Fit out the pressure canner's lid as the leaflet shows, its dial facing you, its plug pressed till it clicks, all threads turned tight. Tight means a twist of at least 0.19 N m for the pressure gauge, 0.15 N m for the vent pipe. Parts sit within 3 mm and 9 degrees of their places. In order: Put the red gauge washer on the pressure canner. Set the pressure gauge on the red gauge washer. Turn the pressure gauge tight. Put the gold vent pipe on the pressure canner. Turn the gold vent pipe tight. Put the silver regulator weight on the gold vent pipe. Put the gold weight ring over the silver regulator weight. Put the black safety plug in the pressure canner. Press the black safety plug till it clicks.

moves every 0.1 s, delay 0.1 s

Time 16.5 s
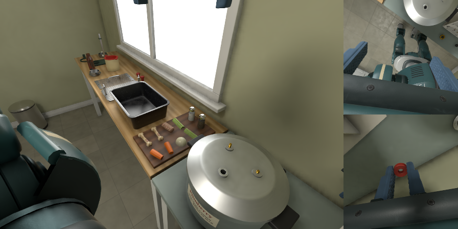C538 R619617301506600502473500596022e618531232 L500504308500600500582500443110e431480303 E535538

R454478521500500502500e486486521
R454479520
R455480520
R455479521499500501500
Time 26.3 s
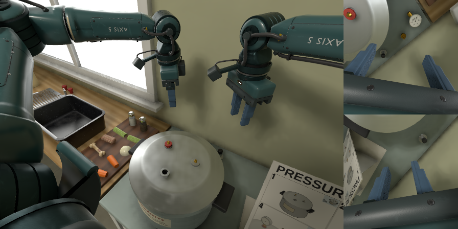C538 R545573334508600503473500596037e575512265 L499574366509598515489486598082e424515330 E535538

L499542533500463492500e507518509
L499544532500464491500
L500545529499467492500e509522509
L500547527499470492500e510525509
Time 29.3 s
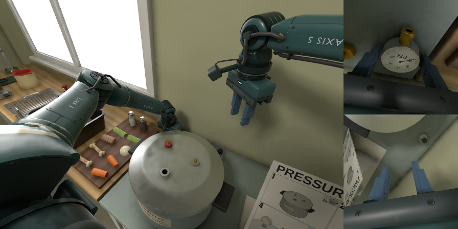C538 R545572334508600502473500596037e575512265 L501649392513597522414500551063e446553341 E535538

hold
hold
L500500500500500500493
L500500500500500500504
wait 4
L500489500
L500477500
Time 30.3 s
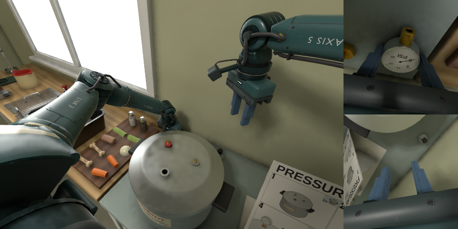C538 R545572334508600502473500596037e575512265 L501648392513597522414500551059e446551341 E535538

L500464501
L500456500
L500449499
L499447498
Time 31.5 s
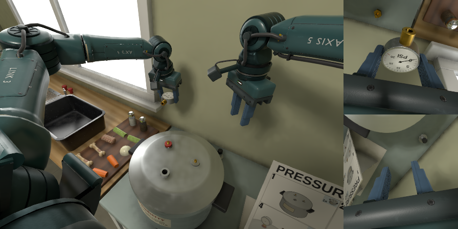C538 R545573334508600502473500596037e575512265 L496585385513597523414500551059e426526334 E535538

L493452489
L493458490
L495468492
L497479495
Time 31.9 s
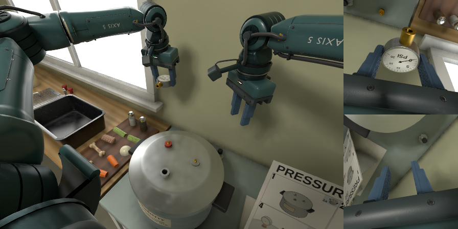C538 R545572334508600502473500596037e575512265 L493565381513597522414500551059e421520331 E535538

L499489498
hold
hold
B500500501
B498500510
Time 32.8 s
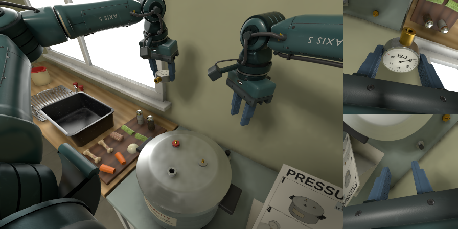C538 R545572334507600502473500596037e574512265 L492561380513597522414500551059e420519330 E535538

B490501563
B491501560
B493501549
B494501536
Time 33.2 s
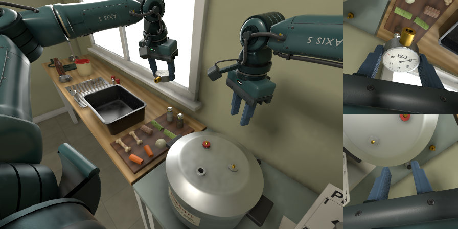C538 R545572334508600502473500596037e575512266 L492561380513597522414500551059e421519330 E535538

B497500519
hold
hold
hold
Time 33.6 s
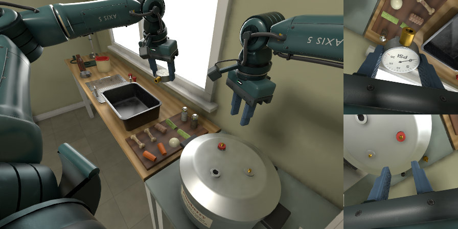C538 R546572334508600502473500596037e575512266 L493561380513597522414500551059e421519330 E535538

hold
hold
hold
hold
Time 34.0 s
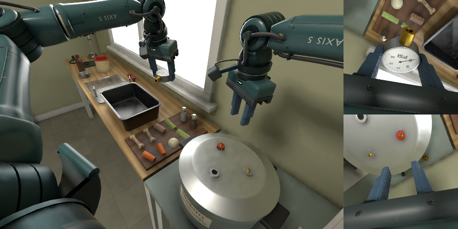C538 R545572334508600502473500596037e575512265 L492561380513597522414500551059e421519330 E535538

R498499500501507503509 L505503492499506496500
R495498499501515505500 L510506483498513492500
R492497498501522508500 L514510475498520487500
R489495498501528511500 L518513468499525482500
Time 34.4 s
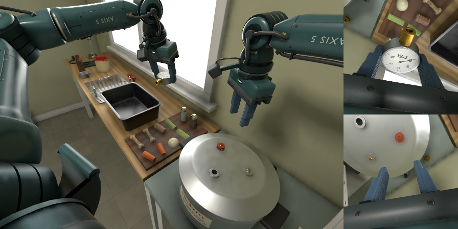C538 R545572334504600503484498599046e576512265 L495563376520596519419505559059e418521329 E535538

R489495499500532512500 L521514463501528479500
R489495499498534513500 L522513461504529478500
R488495498496535514500 L523513461506528476500
R488494498495535514500 L522513460508527474500
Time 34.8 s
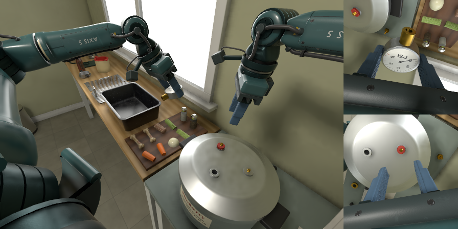C538 R540570334488599505531499595046e579512263 L503568361552585506453523585059e407531325 E535538

R488494498494534514500e507496495 L521511461511525474500
R487494498492533514500 L520511462512522473500
R488494499490533514500 L519510464512518475500
R489494499489532514500 L516508469512515477500
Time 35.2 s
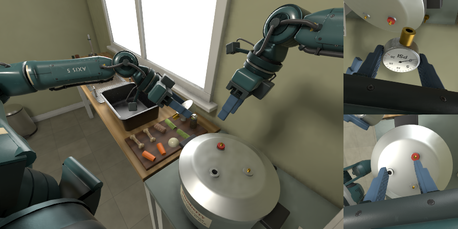C538 R534567333470595507573518566046e583510261 L513574344581558492497518598059e399540319 E535538

R489494498488531514500 L511506477510510482500
R489494498486531514500 L507505484507506487500
R490495498486527513500 L504502492504504493500
R491495499487524512500 L502501497502502498500
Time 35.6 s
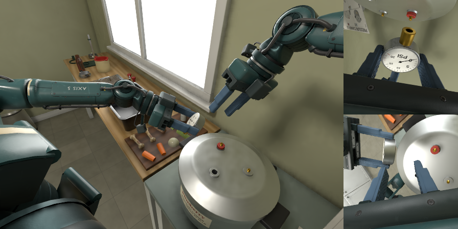C538 R529564332452587508587546515046e587511259 L518577333593535485516501599059e397543317 E535538

R493496499490518510500
R495497499493512506500
R497498500496506503500
R499499500
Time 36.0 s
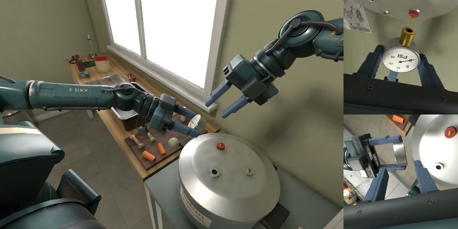C538 R526563332444582509582557488046e588511258 L518577333593534484517500599059e397543317 E535538

hold
hold
R496509501
R491518502501500500500
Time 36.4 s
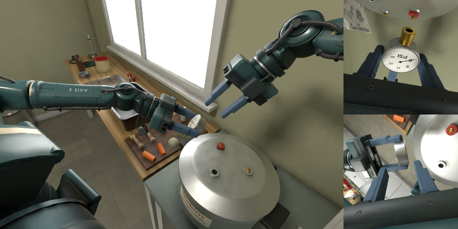C538 R526563332443582509581557487046e588511258 L518577333593534484517500599059e397543317 E535538

R487522503e494505506
R486522503
R485522503
R486522503
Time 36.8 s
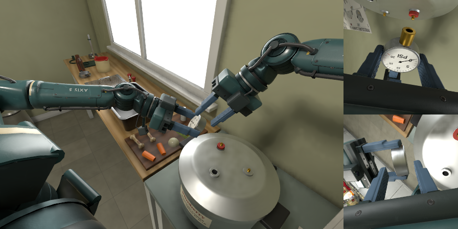C538 R520573333443582510581557487046e586514261 L518577333593534484517500599059e398543317 E535538

R487519502
R490516502
R494509501
hold
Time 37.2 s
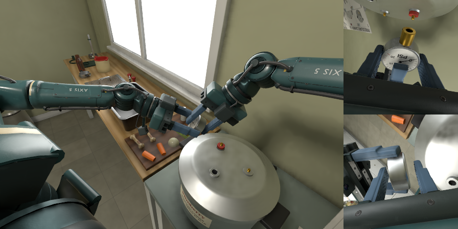C538 R515581334443582510581557487046e583518264 L518577333593534484517500599059e398543317 E535538

hold
R500500500500501500471
hold
hold
hold
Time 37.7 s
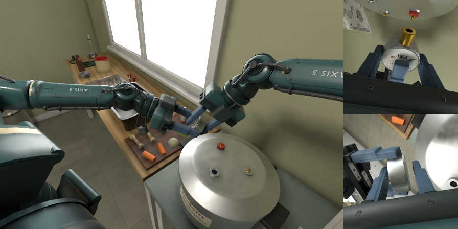C538 R515581334443582510581558486036e583518264 L518577333593534484517500599059e398543317 E535538

hold
hold
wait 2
R501500500500500500490 L499499500500500500519
hold
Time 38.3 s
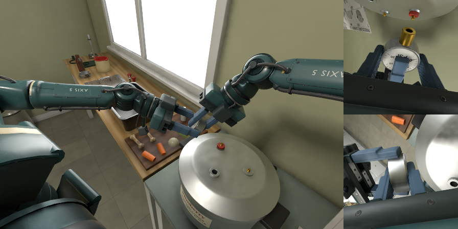C538 R515581334443582510581558486024e583518264 L518577333593534484517500599061e398543317 E535538

hold
L500500500
hold
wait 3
L490497502
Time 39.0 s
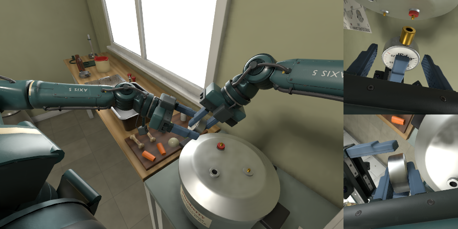C538 R515581334443582510581558486024e583518264 L518577333593534484517500599078e397543317 E535538

L479493504
L469489505
R501499499500499499500 L465488505501500503500
R508499498502495494500 L466491506502500514500
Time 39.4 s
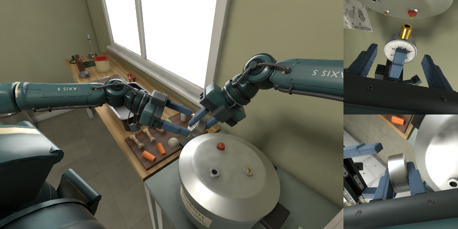C538 R515581334443582510581558487024e583518264 L510574334593534484517500599078e392544311 E535538

R517498498505489487500 L467496507504500526500
R526496496506483481500 L470501508506500534500
R533495495506478477500 L471503509506499539500
R538495495504474474500 L472502510507499541500
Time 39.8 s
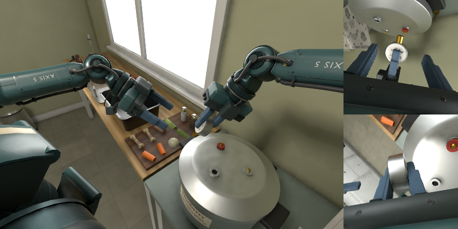C538 R522580333457590508590543503024e581514264 L496572337576563487518500598078e389543306 E535538

R539498494502473473500 L472500510507499540500e528487532
R533505495500477477500 L473498508506499537500e529483529
R526512496499482482500 L476497506506500534500
R514517498499490490500 L482497505505500526500
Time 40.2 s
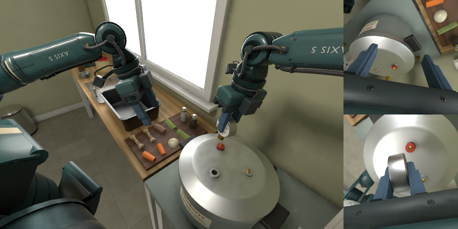C538 R538580330492600501592507540024e575509264 L483572341528596495517500599078e399538318 E535538

R505517500 L488499503503500518500
R499511500 L493500502501500509500
hold
hold
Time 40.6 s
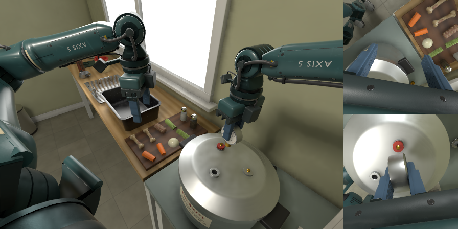C538 R541586330501600500588500548024e574510265 L477571342501600500516500599078e406534324 E535538

hold
R500500500
hold
L501500499
hold
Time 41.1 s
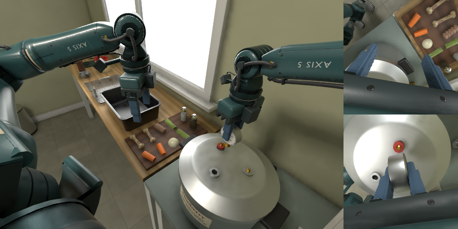C538 R541586330500600500588500548024e574510265 L477571342501600500517500599078e406534324 E535538

hold
hold
R498502505
R495504510
R494504512
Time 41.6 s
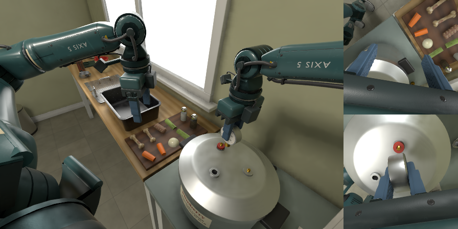C538 R541586331500600500588500547024e573511266 L478571342501600500517500599078e406534324 E535538

R495504510
R497502506
R499500502
hold
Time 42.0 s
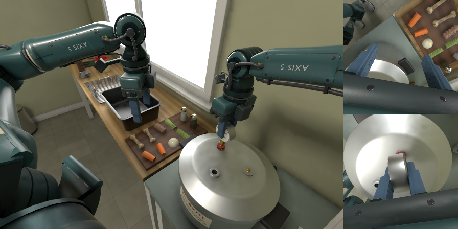C538 R539588335500600500588500548024e569515268 L478571342501600500517500599078e406534324 E535538

hold
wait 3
R500499501
hold
hold
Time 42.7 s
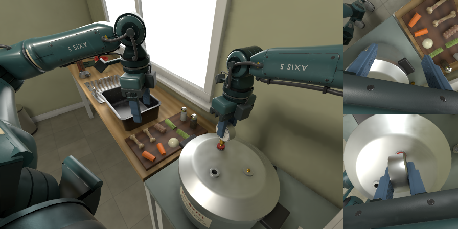C538 R539588335500600500588500547024e569515268 L478571342501600500517500599078e406534324 E535538

hold
R500501499
R500503499
R500504500
R500504500
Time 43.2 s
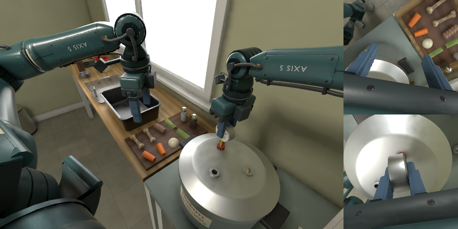C538 R539589335500600500588500547024e569515269 L478571342501600500517500599078e406534324 E535538

R500504500
R500504500
R500503500
hold
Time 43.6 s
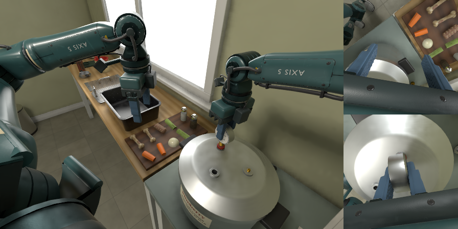C538 R539590335500600500588500548024e569516269 L478571342501600500517500599078e406534325 E535538

hold
R500501500500520500500e501502501
R500501501500540500500
R500501501500547500500e500502501
R500501501500547500500
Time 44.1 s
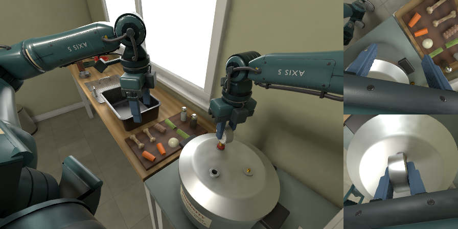C538 R539590335501600500598499520024e569516269 L478571342501600500517500599078e406534325 E535538

R500501501500548500500e501502501
R500501501499548500500
R500501501499548501500
R500501501500547501500e502503501
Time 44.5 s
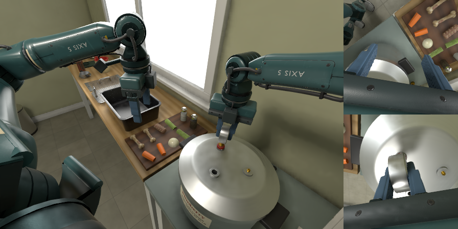C538 R539591335501600500587499451024e570516269 L478572342501600500517500599078e406534325 E535538

R500501501499548501500
R500501501499544501500
R500501501500528501500e501501500
R500501501500510501500
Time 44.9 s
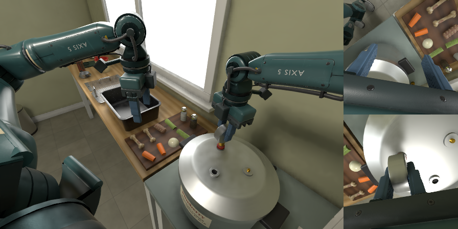C538 R539591335501600500535500406024e569516269 L477571342501600500517500599078e406534325 E535538

hold
hold
R500500500500500500500
hold
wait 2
